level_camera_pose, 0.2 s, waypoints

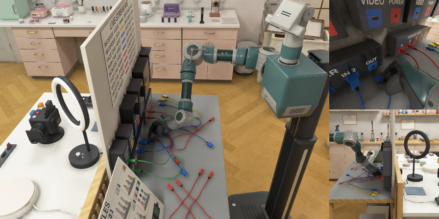R -98 959 1093, -53 80 -29, -49 0 87, 7, tips 16 32 124, 16 62 125, 7 44 64, -10 41 57, -21 40 52. Base. Camera 972, -2 58 81, 100 3 0
R476740523447580471451500587007t500500500i500500500m500500500r500500500l500500500 B500500500

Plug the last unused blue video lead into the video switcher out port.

R476740523447580471451500587000t500508498i501491498m500501499r499501499l500501499
